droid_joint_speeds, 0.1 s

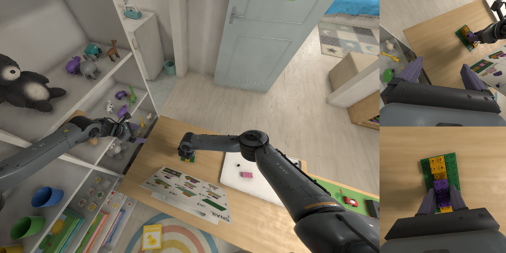R joints 60 13 -101 71 -59 -41 -13, 504 -84 45, 31 -14 -94, -41 -91 0, 37. L joints 89 37 -117 75 -33 25 -115, 613 173 235, 13 -54 -83, -96 -29 4, 94. Torso joints 634. Base. Camera 224 -17 890, 48 -13 -87, -26 -97 0

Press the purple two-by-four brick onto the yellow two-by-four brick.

[0.00, 0.00, 0.00, 0.00, 0.00, 0.00, 0.00, 0.51, 0.00, 0.00, 0.00, 0.00, 0.00, 0.00, 0.00, 0.00, 0.000, 0.000, 0.000, 0.00]
